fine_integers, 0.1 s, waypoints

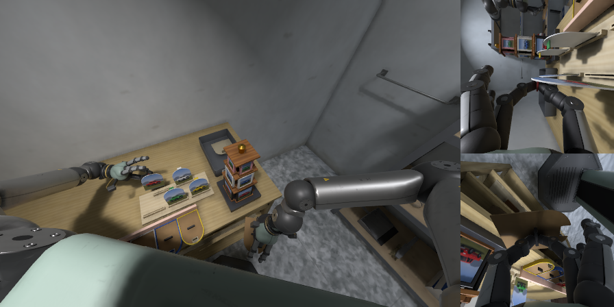R 286 -54 91, -1 23 -97, -100 -5 0, 0, tips 0 -11 143, 23 78 145, 0 7 145, -23 78 146. L 423 441 163, 21 -97 -14, -3 13 -99, 0, tips 0 10 144, 23 -78 145, 0 -6 146, -23 -82 143. Base. Head 11 50. Camera 131 14 744, 63 13 -77, 19 -98 0
28613,-5434,9113,-21553,20409,2524,35,0,-1106,14297,2303,7807,14538,0,699,14461,-2303,7759,14555,42305,44057,16292,-2527,22554,-19652,0,0,952,14415,2303,-7784,14493,0,-635,14618,-2303,-8188,14339,0,0,0,1961,8724

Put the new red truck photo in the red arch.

28545,-5335,9147,-21563,20412,2496,0,0,-105,13843,2303,7797,14545,0,-1116,13541,-2303,7749,14563,42228,44176,16273,-2362,22624,-19688,0,0,364,14182,2303,-7728,14513,0,534,14088,-2303,-7846,14487,-2652,4412,1287,1897,8714
